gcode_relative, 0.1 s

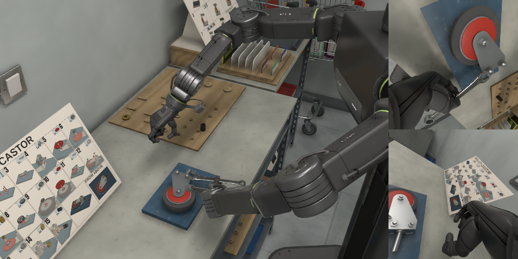R 626 -82 141, 0 0 -100, 90 43 0, 15, tips 14 20 91, 14 59 91, 5 36 62, -9 34 56, -18 33 50. L 466 26 70, -19 -98 -1, 1 -1 100, 0, tips 13 -34 104, 20 -47 105, 6 -47 105, -8 -35 48, -18 -34 43. Base. Camera 580 904 938, -4 -79 -61, -100 5 0

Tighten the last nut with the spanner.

T1 G91 G1 X-0.2 Y0.3 Z0.2 A0.0 B0.0 C0.0 S15.1
T2 G91 G1 X-2.1 Y-6.3 Z-0.2 A0.0 B0.0 C3.7 S0.1
